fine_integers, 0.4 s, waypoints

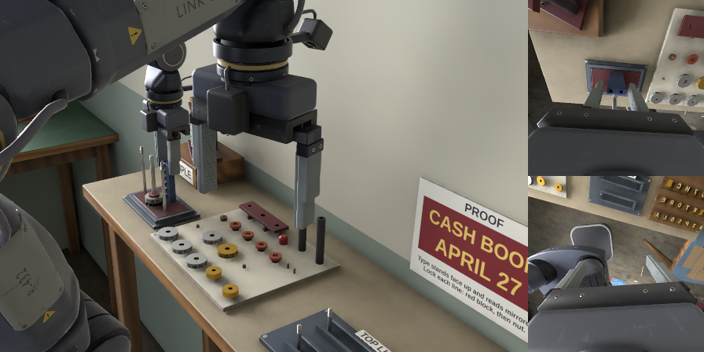R 232 -306 300, 0 0 -100, 0 -100 0, 110. L 588 199 83, -1 1 -100, -32 -95 0, 45. Camera -198 -657 567, 72 56 -41, 62 -79 0
23159,-30573,29974,-31408,15,32,11000,58759,19913,8304,-30960,5111,177,4459

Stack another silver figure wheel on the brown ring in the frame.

23158,-30559,29981,-31411,16,16,11000,58055,19278,11917,-30988,5112,79,4459
